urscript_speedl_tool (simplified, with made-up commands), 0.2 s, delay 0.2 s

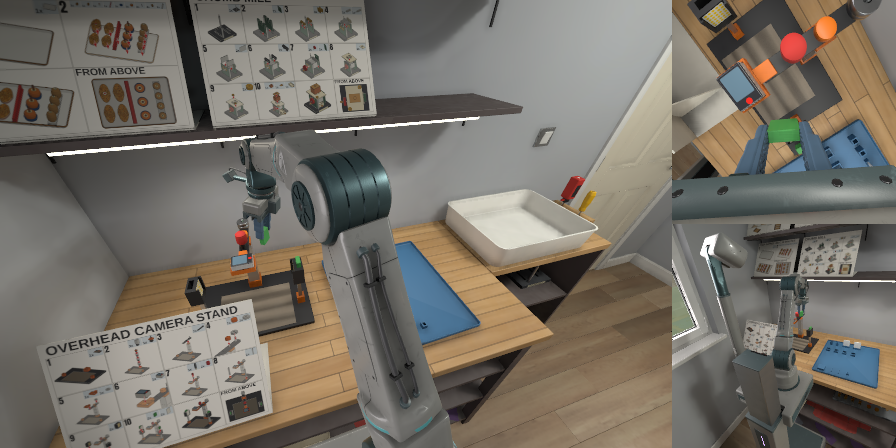R -202 441 575, -13 99 4, 22 -1 98, 32. Base. Camera 775, 0 59 81, 100 0 0

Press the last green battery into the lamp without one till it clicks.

speedl(in_tool([0.227, -0.100, 0.075, 0.07, -0.01, -0.57]), a=5)
rq_move(255)
set_base([0.000, 0.000, 0.00])
